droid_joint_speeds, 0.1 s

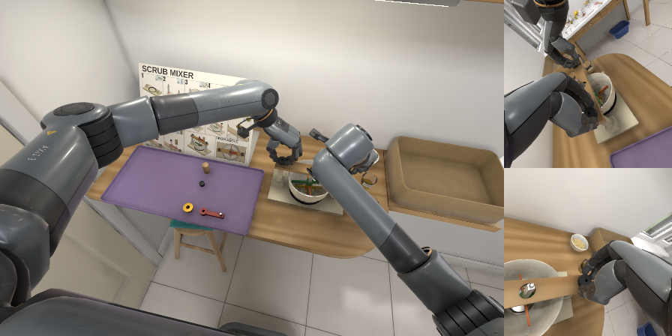R joints 25 24 -39 98 -3 -97 82, 586 -168 153, 0 -1 -100, 76 -65 0, 21, tips 16 28 123, 25 66 124, 6 65 124, -14 42 57. L joints 63 38 -69 79 102 -55 -49, 594 19 151, -2 1 -100, 1 100 1, 20, tips 18 -28 123, 25 -64 124, 6 -65 124, -13 -42 57. Torso joints 807. Base. Head 11 53. Camera 124 16 714, 59 12 -80, 20 -98 0

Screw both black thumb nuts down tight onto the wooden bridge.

[-0.01, -0.02, 0.00, -0.02, -0.02, 0.03, 0.04, 0.94, -0.002, 0.014, -0.008, 0.000, -0.010, -0.002, 0.000, 0.000, 0.000, 0.000, 0.000, 0.000, 0.00, -0.01, 0.01, -0.04, 0.01, -0.01, -0.03, 0.95, 0.000, 0.000, 0.000, 0.000, 0.000, 0.000, 0.000, 0.000, 0.000, 0.000, 0.000, 0.000, 0.000, 0.000, 0.000, 0.00, 0.00, 0.00]
